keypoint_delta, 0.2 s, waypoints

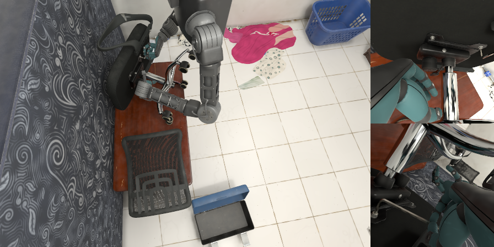R -243 1067 826, -97 12 -20, 23 32 -92, 0, tips 17 38 107, 19 51 108, 7 45 63, -10 43 56. L -190 1143 675, 53 62 58, 82 -55 -17, 22, tips 15 -28 124, 21 -66 126, 4 -66 125, -12 -66 122. Base. Camera 1839, 1 94 34, 100 -1 0

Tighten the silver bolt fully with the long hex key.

R500501502500498500500497499t503518485i503485491m500500501r500500500 L500500500497503501504498500t500500500i500500500m500500499r500501500 B500500500
